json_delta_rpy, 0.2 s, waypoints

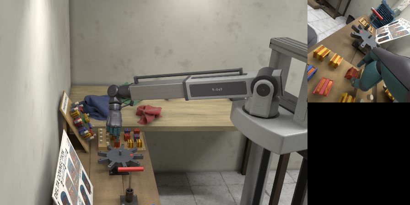R 573 -407 52, 0 0 -100, 33 94 0, 19, tips 15 21 122, 15 73 123, 6 37 87, -9 31 79, -19 32 71. Base. Camera 1131 1182 986, -39 -83 -40, -91 40 7

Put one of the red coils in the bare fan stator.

{"arm": {"position": {"x": 0.1, "y": 0.4, "z": -13.1}, "thumb": {"thumb_x": -0.1, "thumb_y": -0.3, "thumb_z": 0.0}, "index": {"index_x": 0.0, "index_y": -0.1, "index_z": 0.0}, "middle": {"middle_x": 0.0, "middle_y": 0.0, "middle_z": -0.1}, "ring": {"ring_x": -0.1, "ring_y": -0.1, "ring_z": -0.7}, "little": {"little_x": 0.1, "little_y": 0.8, "little_z": 0.7}}, "base": {"forward": -0.1, "left": 0.2, "turn_left": 0.0}}
